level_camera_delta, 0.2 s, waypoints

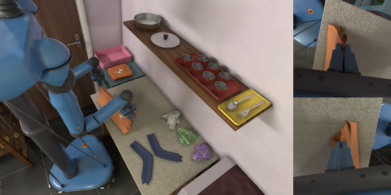R -52 963 670, 5 100 4, -76 6 -64, 4. L -303 964 972, 4 100 4, 77 -6 64, 7. Base. Camera 1147, 5 75 66, 100 -7 0

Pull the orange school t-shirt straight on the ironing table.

R485494488500500499496 L485493488500500499501 B500500500
